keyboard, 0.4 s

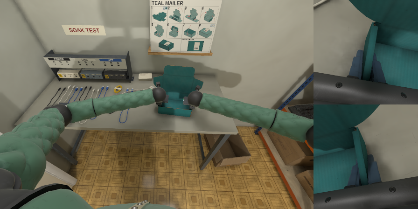R 233 710 649, 10 81 58, 99 0 -16, 9. L 26 710 681, 8 81 58, 99 2 -16, 13. Base. Head 10 48. Camera 738, 0 74 67, 100 0 0

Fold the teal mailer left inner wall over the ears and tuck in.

R> x3 L> d1 f5 s1
